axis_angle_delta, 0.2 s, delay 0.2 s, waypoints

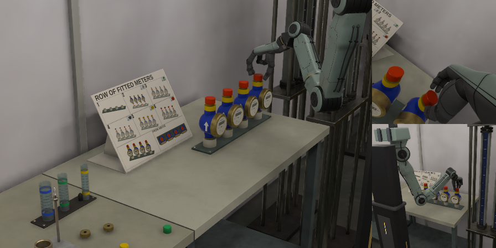R 539 -242 209, 18 0 -98, 98 -1 18, 48, tips 20 22 148, 31 89 150, 8 90 150, -13 49 78. Base. Camera -606 1950 941, 53 -76 -37, -82 -57 0

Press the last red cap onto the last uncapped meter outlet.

position: 0.0 -0.5 3.4; rotation: 0.32 -0.18 0.93 0.5; gripper: 5.3; thumb: 0.0 -0.4 0.0; index: 0.0 0.4 0.0; middle: 0.0 0.3 0.0; ring: 0.0 0.0 0.0
